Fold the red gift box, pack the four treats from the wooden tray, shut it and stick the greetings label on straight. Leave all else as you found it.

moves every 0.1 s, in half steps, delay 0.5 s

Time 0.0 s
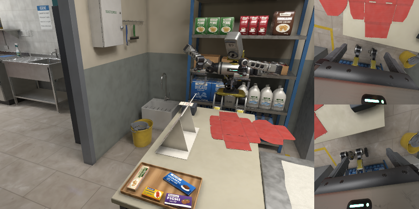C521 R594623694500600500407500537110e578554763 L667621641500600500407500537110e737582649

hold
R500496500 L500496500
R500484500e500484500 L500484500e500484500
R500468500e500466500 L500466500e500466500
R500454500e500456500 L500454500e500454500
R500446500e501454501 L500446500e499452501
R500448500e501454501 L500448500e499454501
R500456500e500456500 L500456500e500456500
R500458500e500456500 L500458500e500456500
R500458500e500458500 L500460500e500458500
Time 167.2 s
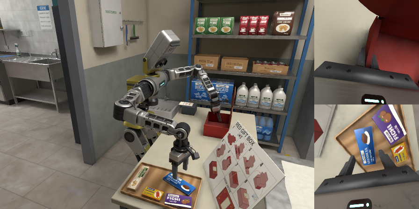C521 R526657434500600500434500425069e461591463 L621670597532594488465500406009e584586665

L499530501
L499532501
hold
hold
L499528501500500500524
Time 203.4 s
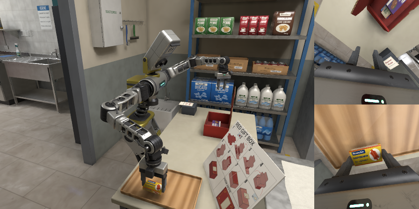C521 R497662422500600500591500460082e443595469 L624615623500600499401499483038e575570676

R582492609
R581496610501498499500
R581498610
R581500610e594478485
R582500609500498500500e605474488
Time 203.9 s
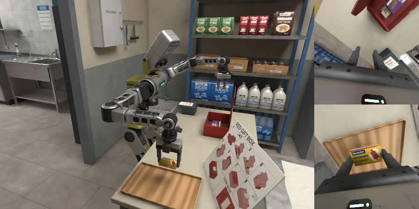C521 R515650446500600499592499460082e446594468 L624615623500600499401499483038e575570676

R581498607e613474497
R580498609e620482507
R581498607503498500500e622482519
R581500607e622482530
R581500607
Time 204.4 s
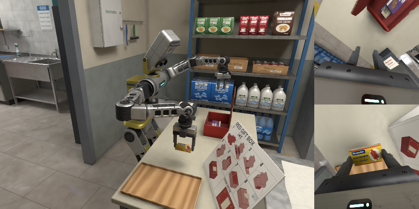C521 R537649476500600499592500462082e466590462 L624615623500600499401500483038e575570676

R580498609
R580498609500498497500
R581498607e605494575
R581498607e599496586
R581498607500498500500e590502594
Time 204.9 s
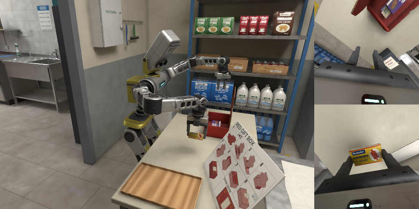C521 R558648505499600500593500463082e498584466 L624615623500600499401499483038e575570676

R581498607e581506602
R580498606e571510608
R580500603e559510616
R577500597500498497500
R565496581
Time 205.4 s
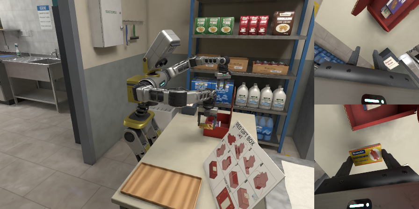C521 R579648534500600499593500464082e528583485 L624615623500600499401500483038e575570676

R548496562
R527500532
hold
hold
hold
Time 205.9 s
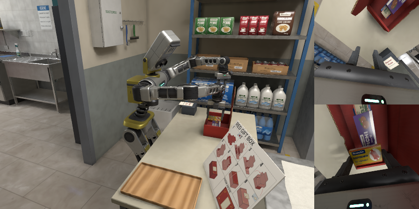C521 R600648563499600499594501465082e546586515 L624615623499600499401499483038e575570676

hold
hold
R501536499
R501568499
R501572501
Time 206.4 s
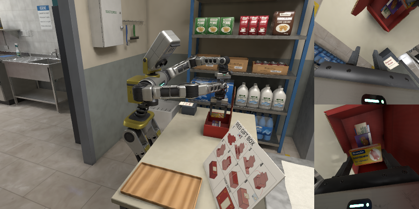C521 R606648571500600500594500465082e549588528 L624615623500600499401499483038e575570676

R501552499e501520507
R500530500e499512501
R500514500500500500512e500506503
hold
hold
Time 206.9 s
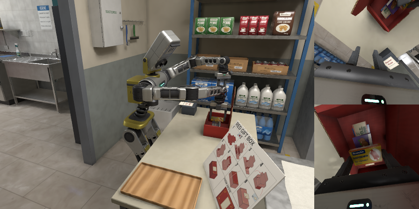C521 R606658571500600500594500465082e549594528 L624615623499600499401499483038e575570676

hold
hold
hold
R500494500 L500494500
R500482500e500482497 L500482500e500484500
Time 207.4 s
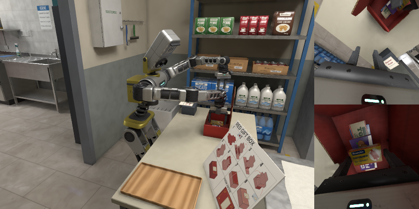C521 R606662571500600499594500465094e549595529 L624615623500600499401499483038e575570676

R500466500e500464497 L500466500e500466500
R500452500e500454497 L499452499e501456499
R500448500e500452497 L500448500e500454497
R500454500e500456497 L500454500e500458497
R500462500e500462500 L500462500e501462499
R500472500e500466500 L500472500e501464501
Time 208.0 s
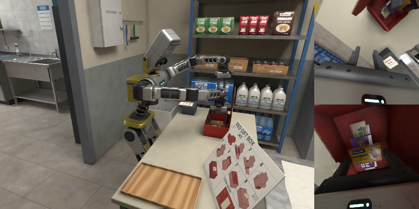C521 R606660571500600500594500465094e549594529 L624612624499600499401499483038e575569676

Re500480500 Le501476501
hold
hold
L500498500
hold
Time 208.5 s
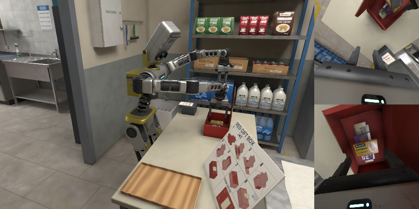C521 R606648571500600499594500465094e549582529 L624600623500600499401499483038e575557675

R496494496500500500483 L503502494500504500500
R479478471 L523520471500520500500
R462460443501500499470 L541540444501538499500
R453452427 L549550429501548499500
R450450424501500501483e466458406 L550550427500550500500
